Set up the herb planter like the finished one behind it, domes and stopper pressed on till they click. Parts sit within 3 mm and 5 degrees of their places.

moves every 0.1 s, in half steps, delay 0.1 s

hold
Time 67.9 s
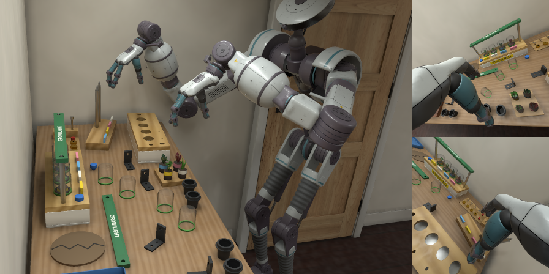C523 R428649731500600500420500440119t521486652i530630654m506630655e495687788 L501641621499600500580500560119t522514652i530370654m506370654e614623575

hold
Li501500500m501500500
Li503500500m502500500
Li503500500m503500500
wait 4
Li501500500
hold
Ri501500500m501500500
Ri503500500m502500500
Rm503500500
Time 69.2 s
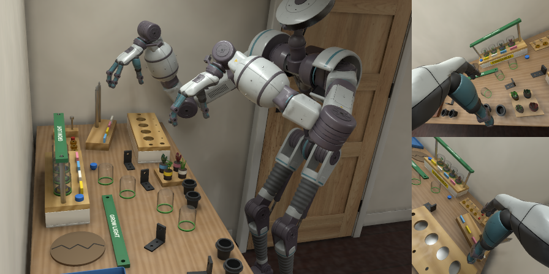C523 R429649731500600500420500440119t521486652i531629654m506630655e495687788 L501641621499600500580500560119t522514652i534371654m509370654e614623575

Ri502501500
hold
Ri501500500
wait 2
B501503500
B503509500
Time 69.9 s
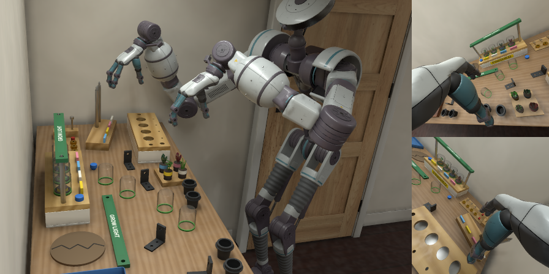C523 R429649731500600500420500440119t521486652i534630654m509630655e495687788 L501641621499600500580500560119t522514652i534371654m509370654e614623575

B506518500
B508525500
B510529500
B509528500
B508524500
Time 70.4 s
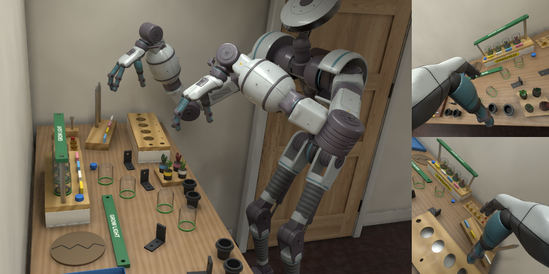C523 R433649718500600500420500440119t521486652i534630654m509630655e499688775 L506641607499600500580500560119t522514652i534371654m509370654e618623562

B505516500
hold
hold
hold
R495496481500502500500t500501500i500499500m500499500e491488507 B500501500
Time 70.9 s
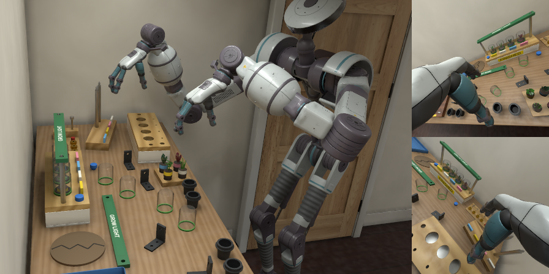C523 R434649715500600500420500440119t521486652i534630654m509630655e501687771 L507641604499600500580500560119t522514652i534371654m509370654e620623558

R494490450500504500500e482472513
R492484417500506500500e467454517
R487482398498508500500e457438515
R482482393498508500500e452428506
R480478393498510502500e453426490
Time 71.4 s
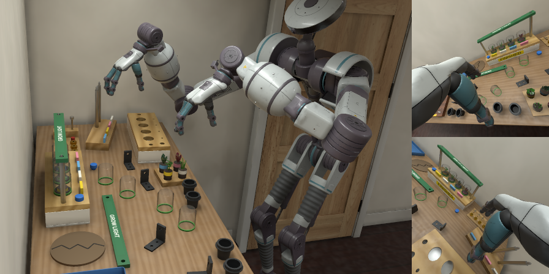C523 R432645694500600501417501444119t521487652i534629654m509629655e492674774 L507641603499600500580500560119t522514652i534371654m509370654e620623557

R484480390496510501500e463444455
R487482388496508501500
R489482401496506501500
R491488423498506502500
R492492452
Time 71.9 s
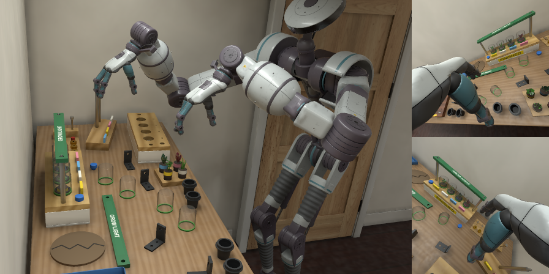C523 R428641668501600500413501451119t521487652i534629654m509629655e485664757 L507641603500600500580500560119t522514652i534371654m509370654e620623558

R494494475498502502500
R498496489
R501498496
hold
hold
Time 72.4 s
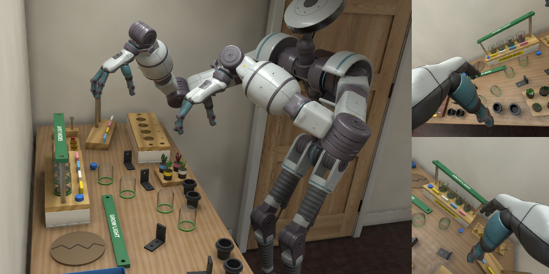C523 R427640665500600499412499452119t521487652i534629654m509629655e484663754 L507641604499600500580500560119t522514652i534371654m509370654e620623558

hold
hold
hold
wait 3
Le505488497
Le511464494
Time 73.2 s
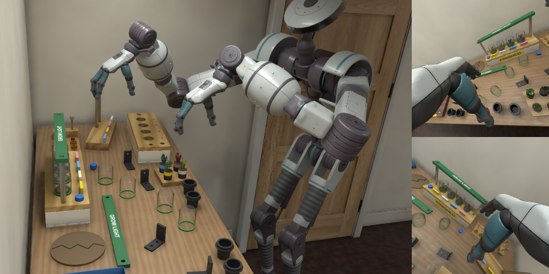C523 R427640664500600499412499452119t521487652i534629654m509629655e484663754 L507641604499600500580500560119t522514652i534371654m509370654e620623558

Le514446492
Le515440493
Le515442494
Le517438497
L500500500e514442498
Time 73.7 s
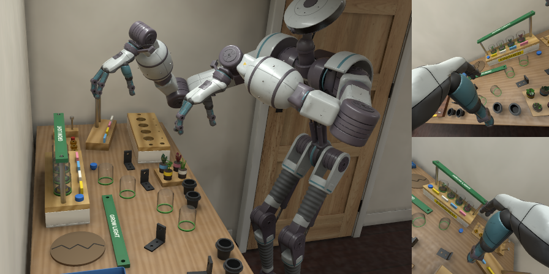C523 R427640665500600499412499452119t521487652i534629654m509629655e484663754 L507641604500600500580500560119t522514652i534371654m509370654e624607556

Le512446500
Le512444502
Le511442504
Le509440508
Le511440508
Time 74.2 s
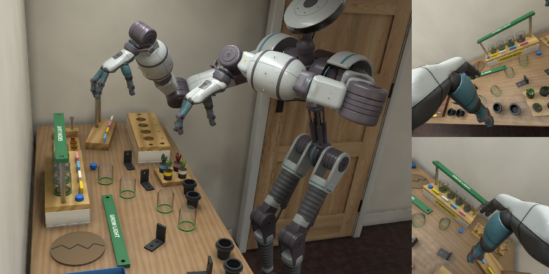C523 R427640665500600499412499452119t521487652i534629654m509629655e484663754 L507641604500600500580500560119t522514652i534371654m509370654e627592557

L500498500e510438510
Le509448508
hold
hold
hold
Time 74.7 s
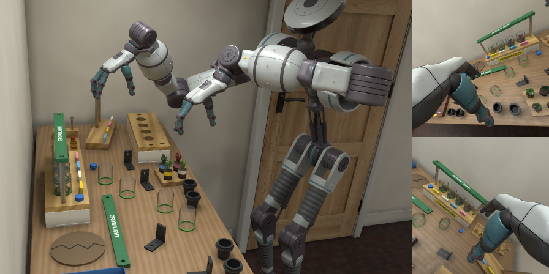C523 R427640665500600499412499452119t521487652i534629654m509629655e484663754 L507641604499600500580500560119t522514652i534371654m509370654e628582559

hold
hold
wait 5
B501502496
B502507489
B503512480
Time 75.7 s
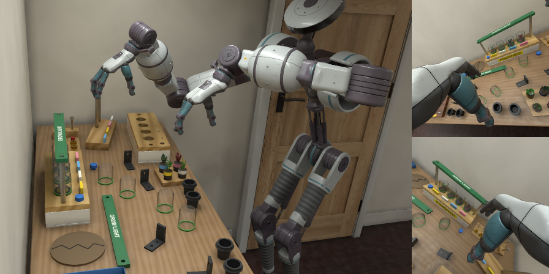C523 R427640666500600499412499452119t521487652i534629654m509629655e485663755 L507641604499600500580501560119t522514652i534371654m509370654e626582558

B504516473
B505520466
B506524460
B507528453
B508531448
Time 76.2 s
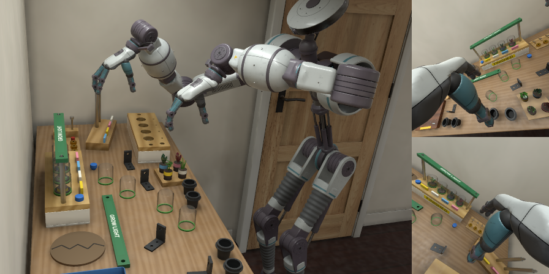C523 R426640681500600499407499463119t521487652i534629654m509629655e495663764 L497641611499600500587501550119t522514652i534371654m509370654e609582550

B509533444
B510535441
B510537438
B510538436
B510538436
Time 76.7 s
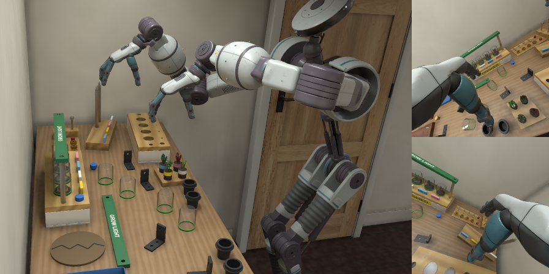C523 R428640709499600499401499484119t521487652i534629654m509629655e514663775 L482641625499600500595500530119t522514652i534371654m509370654e578582541

B511538436
B511537437
B510536439
L498502500 B509534443
B508532447
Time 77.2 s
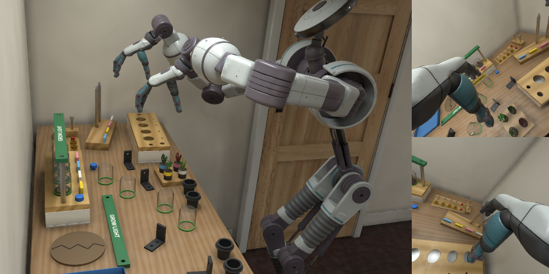C523 R436640738499600499400499507119t521487652i534629654m509629655e535663783 L470641643500600501600500507119t522514652i534371654m509370654e545582540

B508529451
B507525456
B506521463
B504518470
B503514477
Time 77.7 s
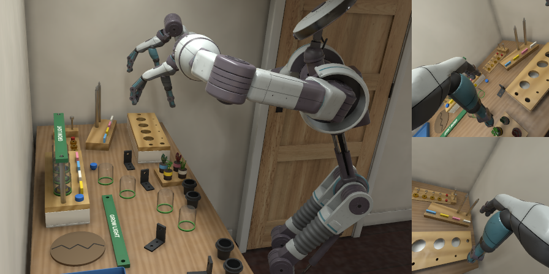C523 R446640756499600499403499523119t521487652i534629654m509629655e550663785 L464641658500600501600500491119t522514652i534371654m509370654e522582544

B502509485
B501504493
hold
hold
hold
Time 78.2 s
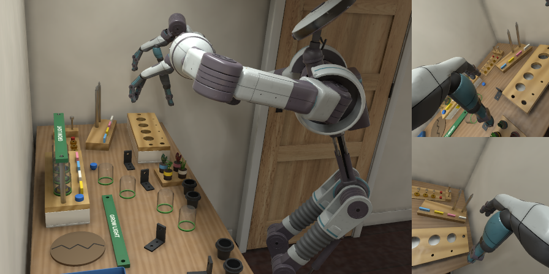C523 R449640761499600499404499527119t521487652i534629654m509629655e553663785 L463641661500600501599500487119t522514652i534371654m509370654e518582545

hold
hold
hold
hold
hold
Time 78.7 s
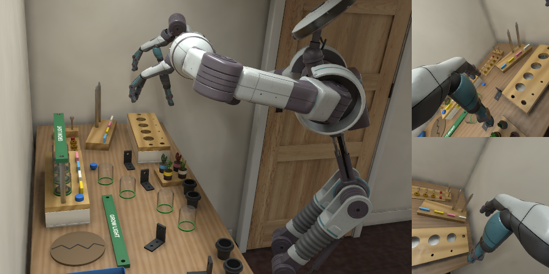C523 R449640761499600499404499527119t521487652i534629654m509629655e552663785 L464641661500600501599500487119t522514652i534371654m509370654e519582545

hold
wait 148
R495512483500498500500t500506501i500495501m500498500 L509506483t500499500i500504501m500502500
R490526466500494500500t500510501i500492501m500495500 L521512461t500495501i500508501m500505500
R482546440500490500500t500512501i500489501m500492500 L534522433500502500500t500492501i500510500m500508500
R475556423500488500500t500511500i500490500m500490500 L543528416t500490501i500510500m500510500e553520418
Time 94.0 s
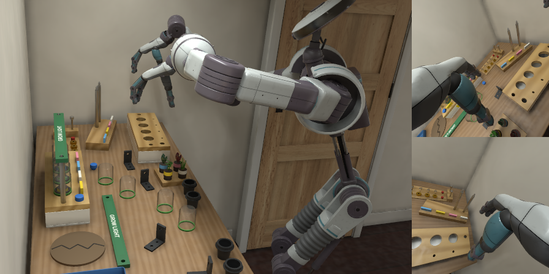C523 R448643758499600499403500525111t522493653i534624655m509627654e552665783 L466642658499600500599501487117t522512652i534375655m509372654e521583541

R470566416502488500500t500511500i500490500m500489500 L548532407500502500500t500490500i500510500m500511500
R465566421502486500500t500510500i500490500m500489500 L551530405500504500500t499490500i500510500m500511500
R458570428500486500500t500511500i500490500m500490500 L550530407t499490500i500510500m500511500
R451570433498486500500t500511500i500489500m500490500 L550532407500502498500t500490500i500510500m500510500e585536417
R443572442500486500500t500511500i500489500m500490500 L550532407500502498500t500489500i500505500m500510500e593534421
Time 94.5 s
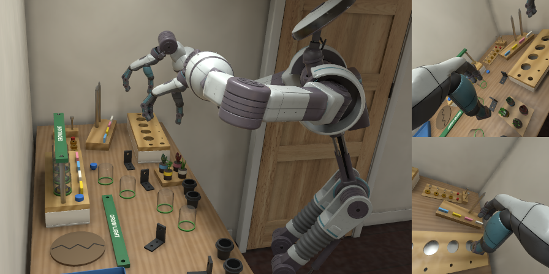C523 R440659737500600500401500513077t522511653i534606655m509610654e549673773 L478650634499600501599502484084t521495653i534393655m509389654e538591518

R434572450500484500500t500509500i500489500m500489500 L550532407t500491500i500505500m500505500e601536422
R425572463500486502500t500509500i500490500m500489500 L551532405500502498500t500497500i500504500m500505500e608542429
R417566476500486502500t500508500i500490500m500489500 L548530407t500497500i500503500e613544434
R416564483500488502500t500508500i500489500m500489500 L548532407500504498500t501492500i500504500m500505500e622544440
R419568486500488502500t500509500i500494500m500489500 L550534407t500501500i500501500m500501500
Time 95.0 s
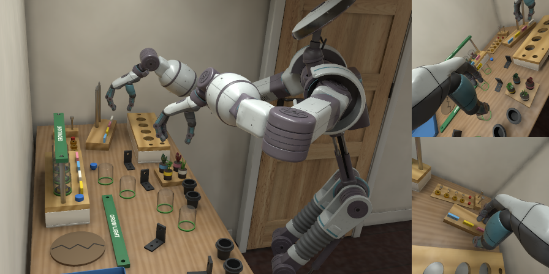C523 R419679725501600500400501498042t522527653i534587655m509591655e541673760 L493659607499600501598501483063t521484653i534401655m509400654e572604495

R441562492t500509500i500494500m500493500 L550530407500502500500t500498500i500501500m500502500
R466552496500496502500t500503500i500496500m500495500 L550530407500502500500t500502500i500499500m500499500
R488540500t500503500m500496500 L550532407
R496524501t500507498i499495498m500495498 L550530407500502498500t500501500i500499500
Rt500501500i500499500m500499500 L550532407498504498500e641542494
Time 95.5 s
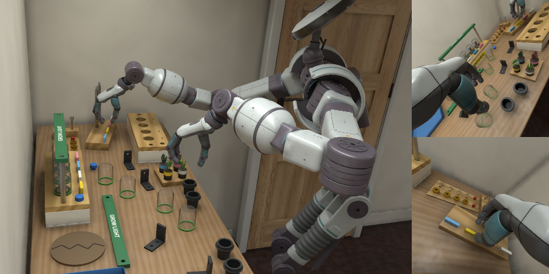C523 R408693723501600500400501493023t522536653i534579655m509580655e538674754 L506668582499600501598501480060t522482653i534402655m509401654e610616486

R500504502502500502500i500501500 L548530407e637542503
Rt500498501m500501501 L548532407500502500500e638538512
L548532407500502500500e632526521
L550534407500502498500e622518525
L548530407500502498500e613518530
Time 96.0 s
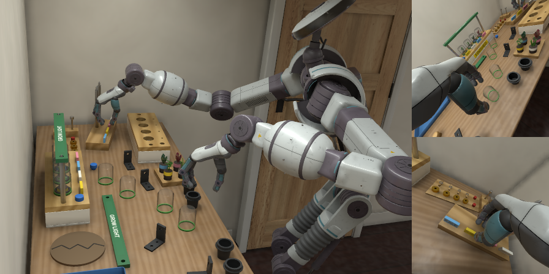C523 R408694723500600500400500493022t522537653i533579654m509580655e539674755 L518676560499600501597501478061t522483653i534402655m509401654e639624488

L548530407500502500500e604510534
L548532407500502500500e596504535
L548536411500502500500e583504535
R500498500 L545544416500502500500e568504532
L531550440e541504521
